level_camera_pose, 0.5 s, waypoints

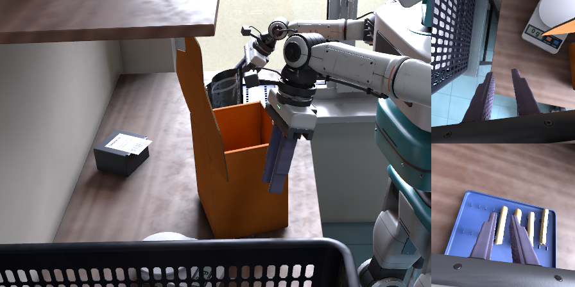R -22 965 1868, -66 75 5, -2 -8 100, 23. L 63 713 973, -25 96 -15, -25 9 96, 30. Base. Camera 1045, -3 54 84, 100 6 0
R495741717434575505498492600023 L516678493475596485475509596030 B500500500

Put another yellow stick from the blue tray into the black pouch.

R494754719429570503504500600023
